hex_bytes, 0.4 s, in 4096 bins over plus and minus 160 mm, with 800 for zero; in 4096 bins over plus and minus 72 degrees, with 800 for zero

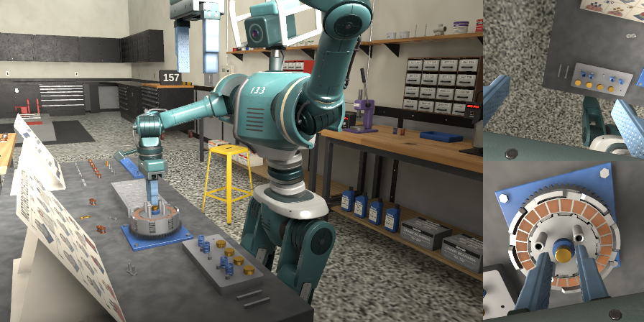R -252 365 1039, 1 100 -1, -47 1 88, 26. L -73 -6 625, 0 100 0, -46 0 89, 110. Base. Camera 1355, 0 23 97, 100 -1 0

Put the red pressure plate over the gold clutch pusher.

BB89717957FF8687FE7D6800800800800800800000800800800
